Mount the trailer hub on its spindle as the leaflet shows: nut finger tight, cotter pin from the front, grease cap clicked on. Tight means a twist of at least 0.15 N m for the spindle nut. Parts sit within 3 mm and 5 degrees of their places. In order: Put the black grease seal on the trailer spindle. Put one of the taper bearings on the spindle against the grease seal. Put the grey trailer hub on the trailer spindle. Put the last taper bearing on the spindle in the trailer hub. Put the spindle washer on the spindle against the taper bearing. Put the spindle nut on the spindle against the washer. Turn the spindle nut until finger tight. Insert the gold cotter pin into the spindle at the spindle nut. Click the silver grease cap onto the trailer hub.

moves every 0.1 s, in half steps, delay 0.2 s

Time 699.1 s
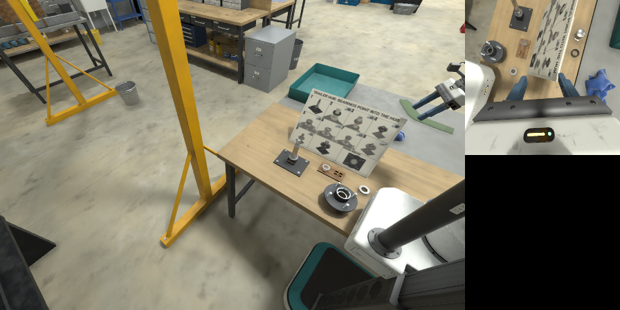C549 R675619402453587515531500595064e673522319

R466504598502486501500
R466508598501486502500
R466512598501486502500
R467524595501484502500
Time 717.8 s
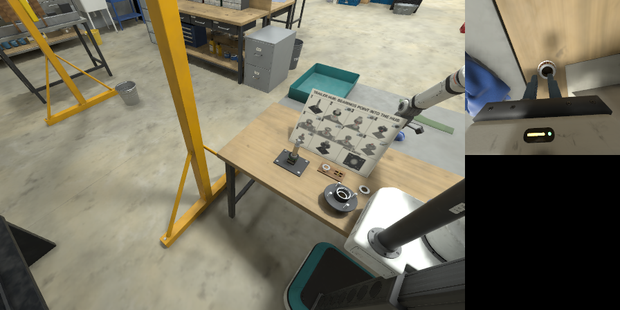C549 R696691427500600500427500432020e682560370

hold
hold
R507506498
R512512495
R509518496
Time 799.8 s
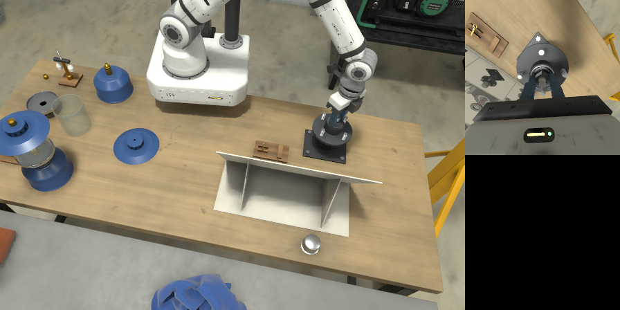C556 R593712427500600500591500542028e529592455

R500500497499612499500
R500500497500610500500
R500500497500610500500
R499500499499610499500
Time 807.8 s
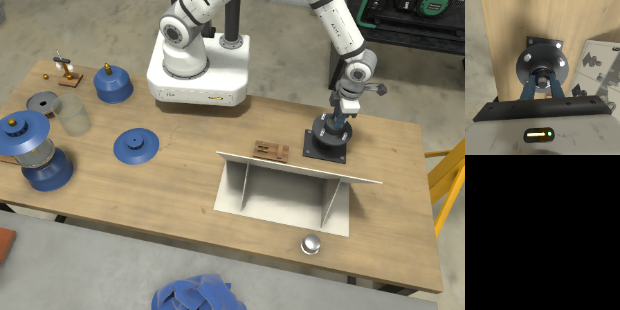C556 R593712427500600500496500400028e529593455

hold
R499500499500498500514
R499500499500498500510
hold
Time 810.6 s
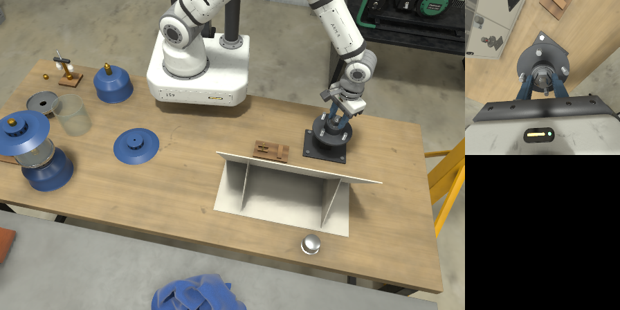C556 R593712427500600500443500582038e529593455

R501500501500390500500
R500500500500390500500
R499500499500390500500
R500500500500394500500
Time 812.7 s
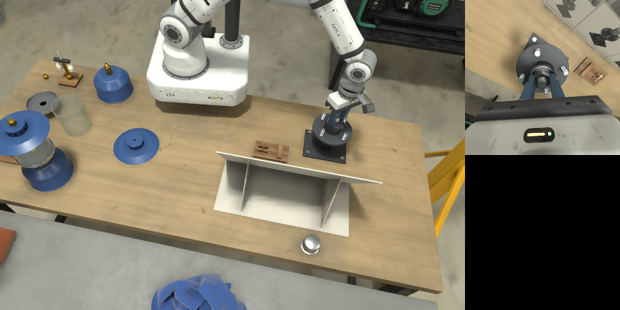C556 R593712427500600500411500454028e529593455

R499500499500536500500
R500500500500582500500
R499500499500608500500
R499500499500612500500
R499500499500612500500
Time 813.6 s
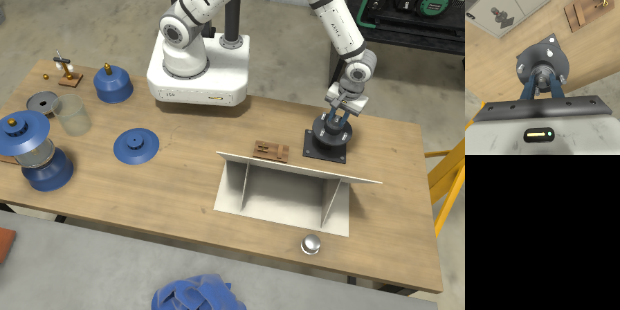C556 R593713427500600500432500574028e529593455

R497500500500614500500
R497500500500614500500
R497500500500612500500
R497500500500612500500
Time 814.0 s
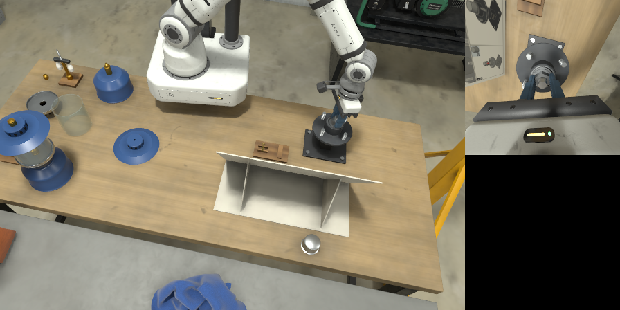C556 R593713427500600500509500600028e529593455

R497500500500614500500
R497500500500614500500
R499500501500614500500
R499500501500614500500
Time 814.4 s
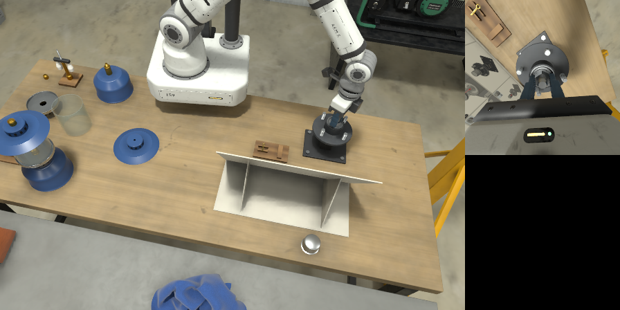C556 R593713427500600500579500561028e529593455

R499500501500614500500
R499500501500612500500
R499500501500612500500
R499500501500614500500
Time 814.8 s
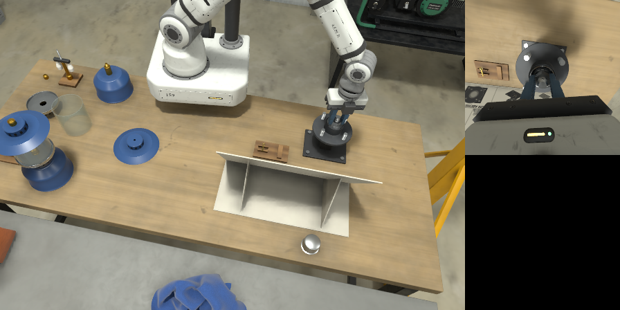C556 R593713427500600500599500483028e529593455

R499500501500612500500
R499500501500586500500
R500500500500552500500
R500500500500534500500
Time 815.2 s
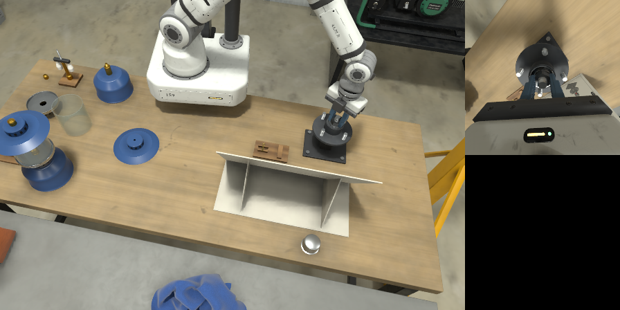C556 R593713427500600500560500420028e529593455

R500498500500530500500
R500498500500530500500
R500498500500530500500
R500498500500524500500
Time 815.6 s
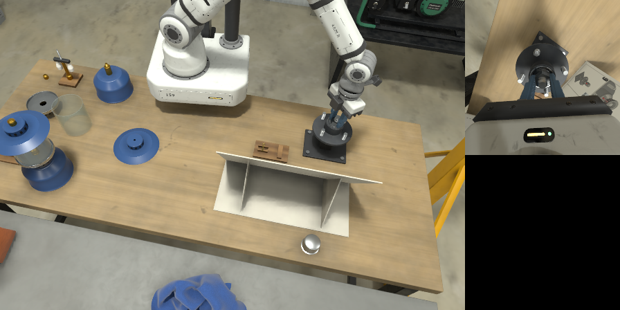C556 R593713427500600500541500409028e529593455

R500498500500516500500
R500498500500512500500
R500500500500500500500
hold
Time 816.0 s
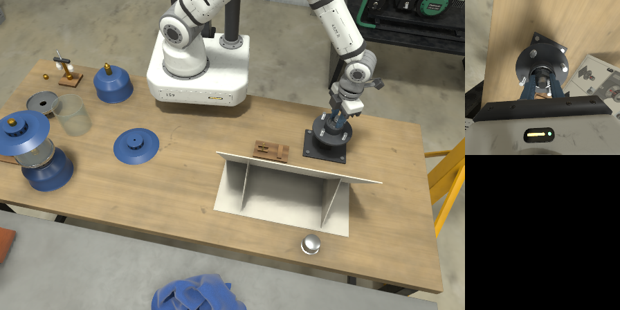C556 R593713427500600500531500405028e529593455

hold
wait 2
R500500500500498500515
R500500500500498500512
hold
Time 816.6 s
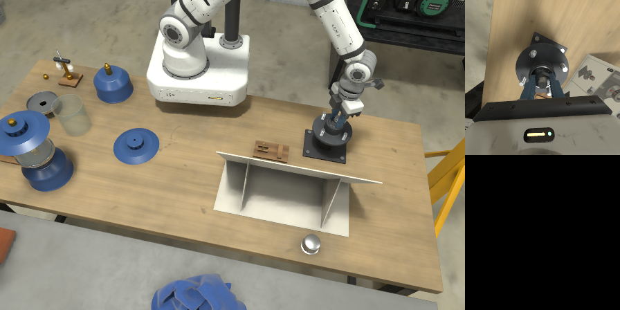C556 R593713427500600500531500405031e529593455

hold
hold
hold
R500484500
R500470500500494500500
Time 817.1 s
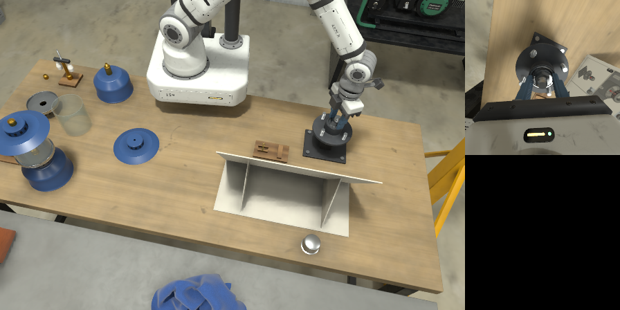C556 R593713427500600500532500405040e529593455

R497460500500466500500
R494456500500436500500
R490454499500418500500
R484456499500410500500
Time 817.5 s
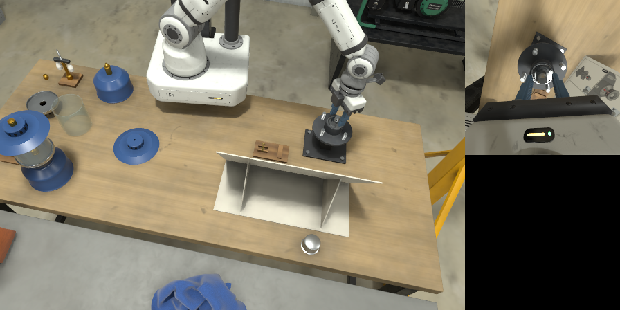C556 R592707427500600500547500412040e526589456

R476462499500406500500
R470468499499406501500
R467476499499406501500
R467482499500406500478
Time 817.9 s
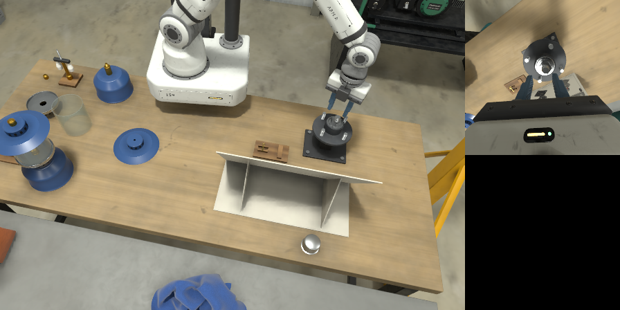C556 R588698426500600500591500459040e519584458

R465486499501404501500
R462490500500404503500
R460494498499406501500
R458496498500406500500
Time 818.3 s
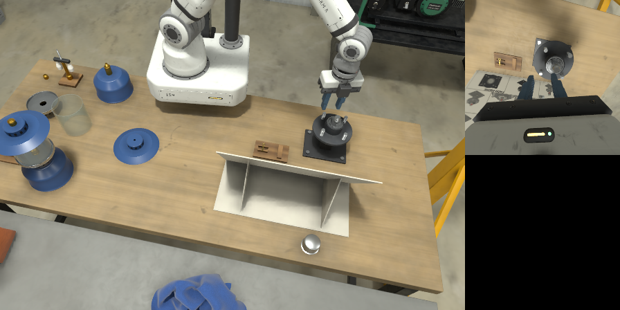C556 R581694426500600500596500527025e514581460

R453498500500406500500
R449502498500406500500
R446506498499406501500
R446508498499406501500
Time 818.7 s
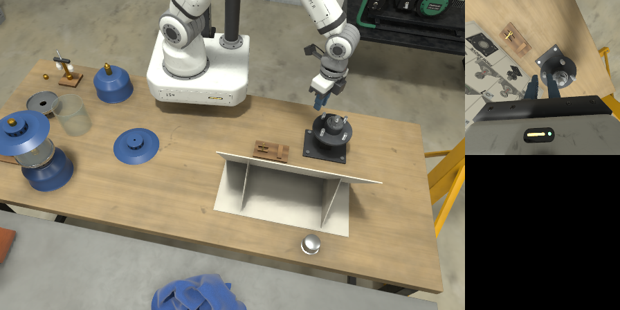C556 R572694426501600500557500582018e507577461

R446512498500406503500
R446514498501406501500
R449516498500404500500
R452518498500404500500
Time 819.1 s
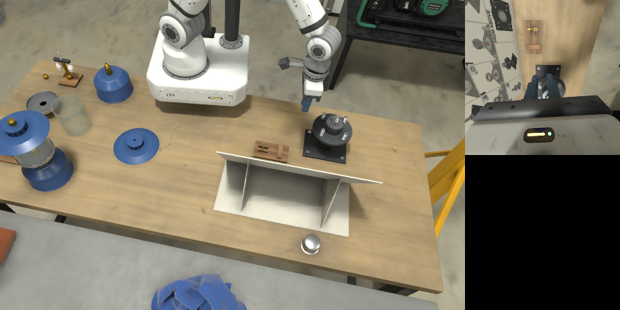C556 R560696426500600500492500600018e502575461

R456522500499406501500
R459526500499406501500
R462528500500406500500
R463532498500412500500
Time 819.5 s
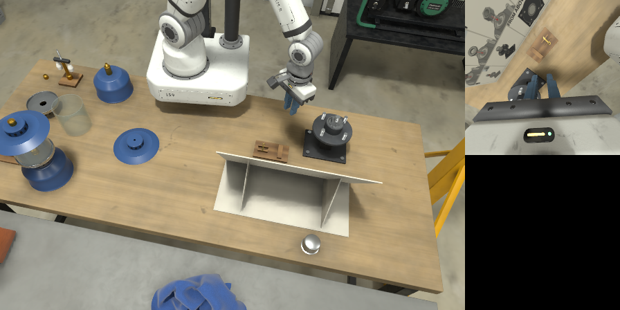C556 R551700425500600500430500572018e499574461

R460554498499438501500
R458576498499470501500
R465594499500490500500
R476600499
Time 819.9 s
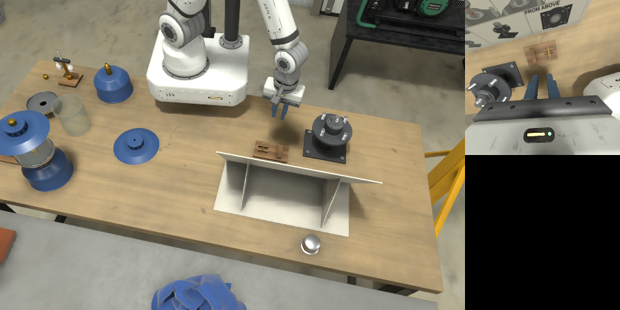C556 R542710425500600500404500527018e501576456

R489594500
R496578502
R499552501
R499530501
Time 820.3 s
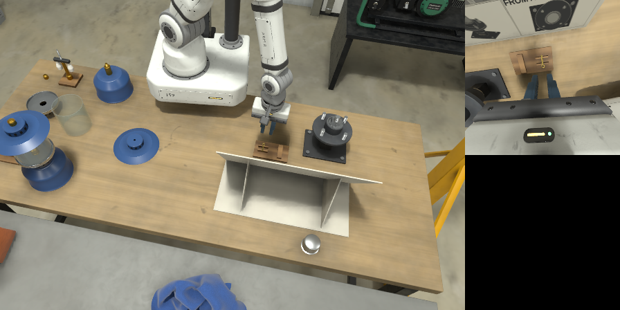C556 R538730425500600500403500524018e514586445

R500512500
R500504500
hold
hold
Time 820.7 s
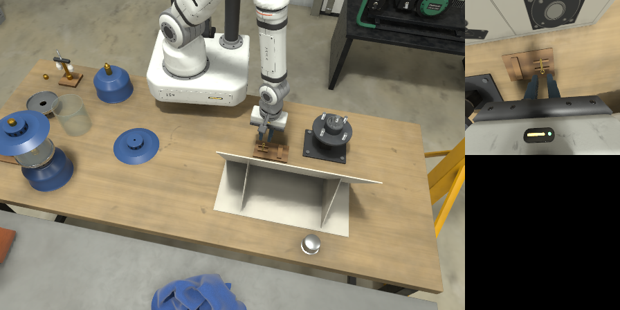C556 R538736425500600500403500525018e516589442

hold
R500510503
R500522503500502500500
R500528503
R500526500
R500520500
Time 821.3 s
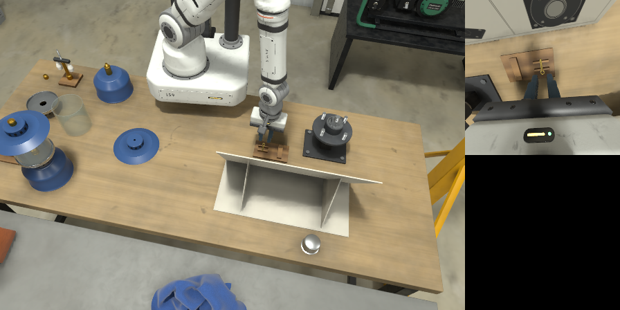C556 R538739425500600500403500525018e519592440

R500514500
hold
hold
hold
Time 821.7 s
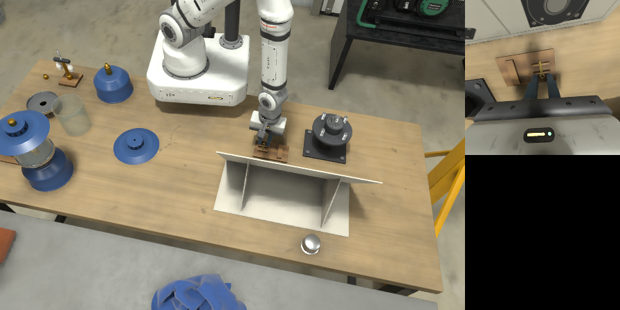C556 R538743425500600500403500525018e521594439

hold
R500500500500500500482
hold
hold
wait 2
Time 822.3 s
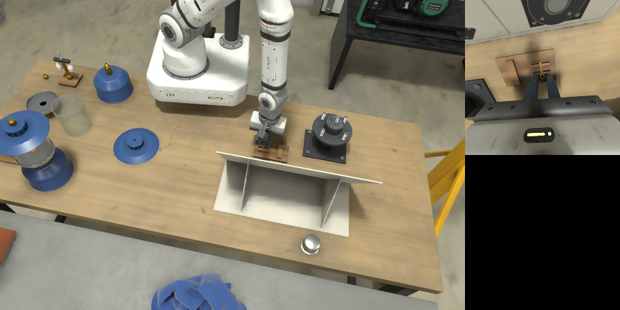C556 R538743425500600500403500525010e521594439

hold
R499492501
R499480501
R509460511
R526442528
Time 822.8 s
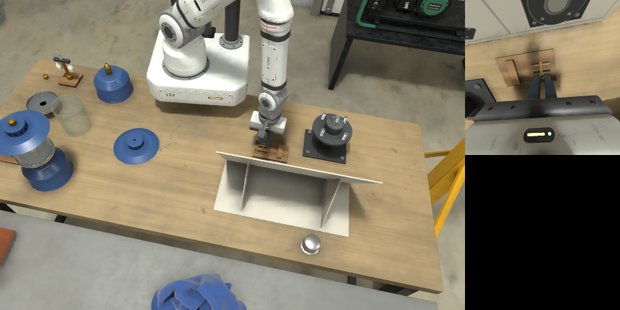C556 R538742425500600500403500525009e521594439

R541430544
R552430552
R562434548
R573438539
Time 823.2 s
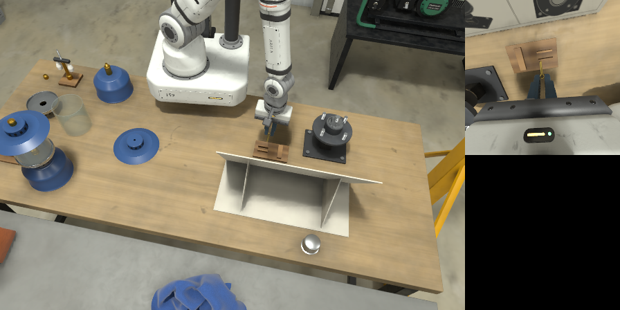C556 R544729432500600499403500525009e515584453

R581444531
R590450522
R594454515
R596458509
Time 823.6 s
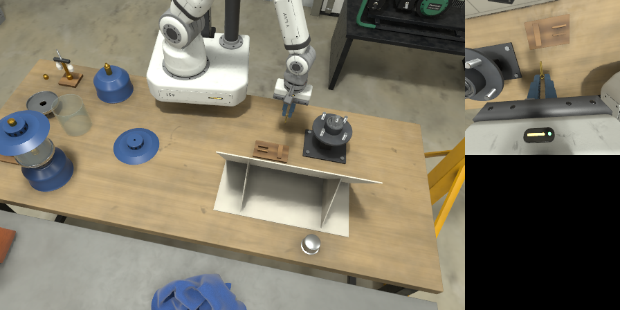C556 R559717440500600499403500525009e514580462

R598462507
R599468503
R595478499
R583494497
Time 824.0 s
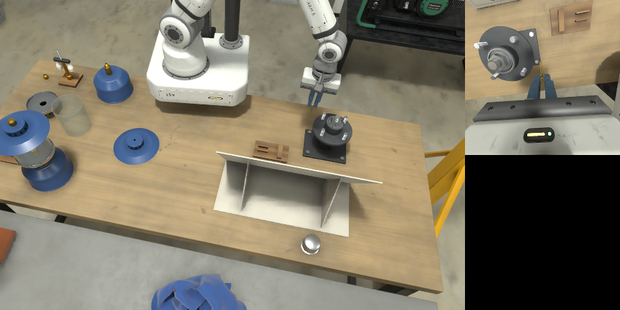C556 R580708442500600500403500525009e521584464

R559508493
R527514489
R505512489
R498506493
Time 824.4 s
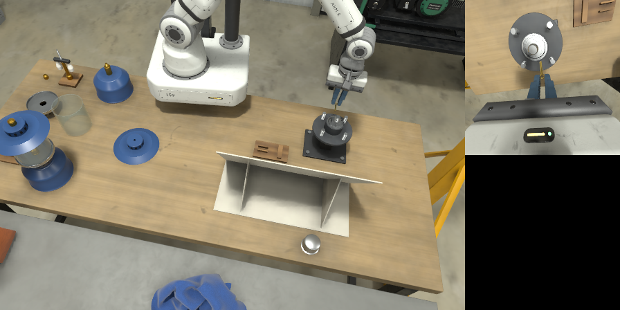C556 R595707441500600500403500525009e528589463

hold
hold
hold
hold
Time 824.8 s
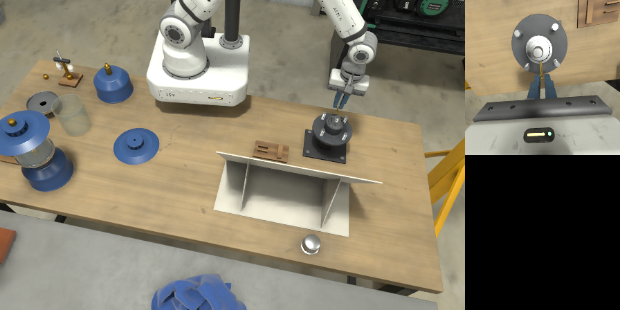C556 R595708440500600500403500525009e529590462

R499500499500498500500
R498500496500492500500
R498498490500492500500
R497498489
R497500489
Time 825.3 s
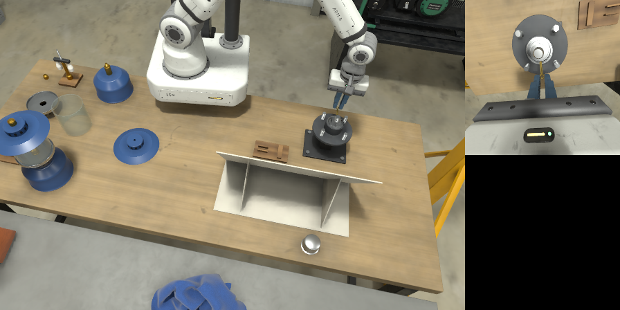C556 R595708439500600500402500522009e528590462

R497500489
R498500487
R498500487
R497500489
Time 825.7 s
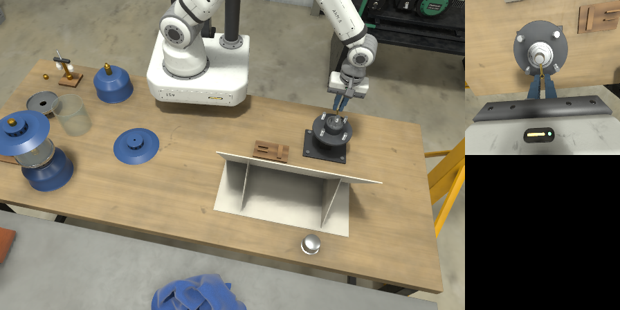C556 R594708437500600500402500521009e528590460

R497498489
R497498489
R498498487
R498498487
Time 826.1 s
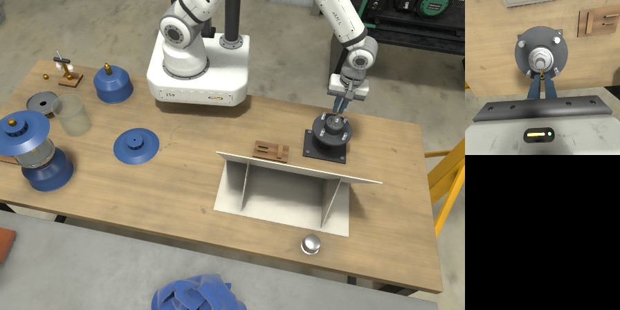C556 R594708434500600500402500521009e528590459

R497498489
R497498492
hold
hold
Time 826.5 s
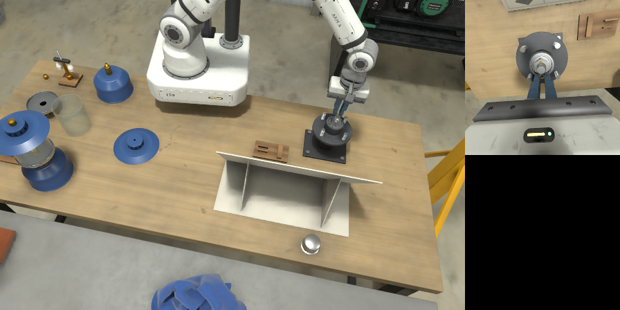C556 R594709432500600500402500521009e528590458

hold
R500498500500498500514
R500498500500498500509
hold
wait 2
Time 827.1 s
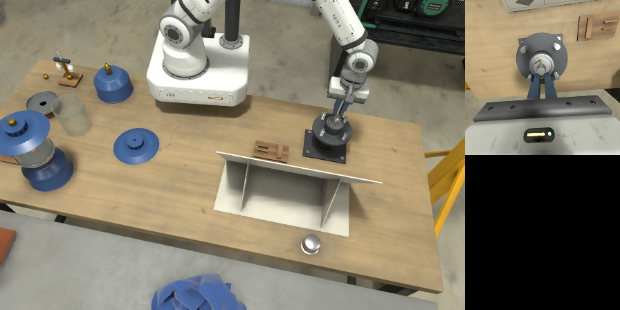C556 R594708432500600500402500521014e528590458

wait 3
R500488500500504500500
R500474500499510501500
R497454500496530502500
R491440497493552502540
